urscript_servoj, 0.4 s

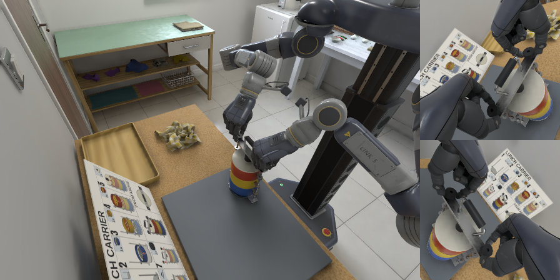R joints 51 67 -83 124 47 -82 44, 422 -106 208, 0 0 -100, 92 39 0, 11, tips 15 27 125, 16 60 125, 6 45 64, -10 42 58, -22 41 52. L joints 34 60 -76 116 43 -85 38, 433 33 206, 0 0 -100, -85 52 0, 11, tips 16 -26 124, 16 -59 126, 6 -45 63, -10 -43 56, -22 -42 51. Torso joints 578. Base. Camera 782 318 707, -37 -62 -69, -87 49 2
servoj([0.8817, 1.1683, -1.4543, 2.1633, 0.8288, -1.4268, 0.7751]) # right
rq_move(227) # right
set_thumb([0.015, 0.027, 0.125]) # right
set_index([0.016, 0.060, 0.125]) # right
set_middle([0.006, 0.045, 0.064]) # right
set_ring([-0.010, 0.042, 0.058]) # right
set_little([-0.022, 0.041, 0.052]) # right
servoj([0.5949, 1.0515, -1.3303, 2.0291, 0.7546, -1.4856, 0.6596]) # left
rq_move(226) # left
set_thumb([0.016, -0.026, 0.124]) # left
set_index([0.016, -0.059, 0.126]) # left
set_middle([0.006, -0.045, 0.063]) # left
set_ring([-0.010, -0.043, 0.056]) # left
set_little([-0.022, -0.042, 0.051]) # left
set_torso([0.578])
set_base([0.000, 0.000, 0.0000])

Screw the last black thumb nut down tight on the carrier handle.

servoj([0.8804, 1.1689, -1.4534, 2.1626, 0.8292, -1.4272, 0.7757]) # right
rq_move(214) # right
set_thumb([0.005, 0.025, 0.125]) # right
set_index([0.025, 0.062, 0.125]) # right
set_middle([0.006, 0.045, 0.068]) # right
set_ring([-0.010, 0.041, 0.061]) # right
set_little([-0.021, 0.040, 0.055]) # right
rq_move(255) # left
set_thumb([0.016, -0.036, 0.122]) # left
set_index([0.018, -0.050, 0.123]) # left
set_little([-0.021, -0.041, 0.051]) # left
